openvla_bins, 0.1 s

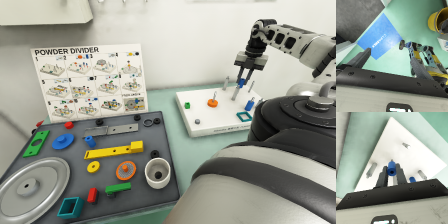R 346 -144 616, 0 75 67, 84 36 -41, 21. L -428 360 -63, 0 74 67, 68 -49 55, 110. Base. Head -47 42. Camera 423, 0 -74 -67

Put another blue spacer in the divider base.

128 129 129 128 128 128 0 128 128 128 128 128 128 255 128 128 128 128 128
